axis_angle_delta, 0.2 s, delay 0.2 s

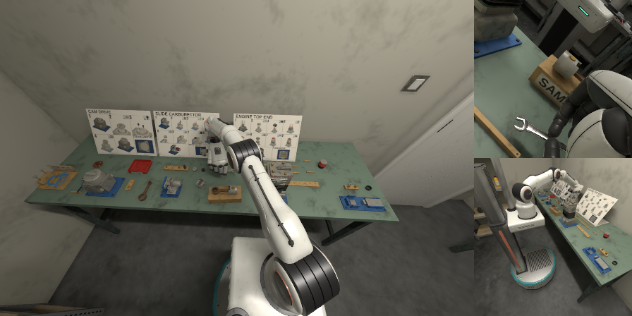R 582 275 839, -5 -1 -100, -97 -24 5, 0, tips 24 52 155, 26 76 157, 9 63 94, -15 59 84, -31 58 76. Base. Head 3 49. Camera 20 162 1632, 65 3 -76, 5 -100 0

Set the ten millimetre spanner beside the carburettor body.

position: -4.8 3.4 4.7; rotation: -0.02 0.02 1.00 13.7; gripper: 0.0; thumb: 0.1 0.2 -0.2; index: 0.0 -0.3 -0.2; middle: 0.0 0.0 0.0; ring: 0.0 0.0 0.0; little: 0.1 0.0 0.0
base: 0.0 0.0 0.0
head: 0.1 0.0
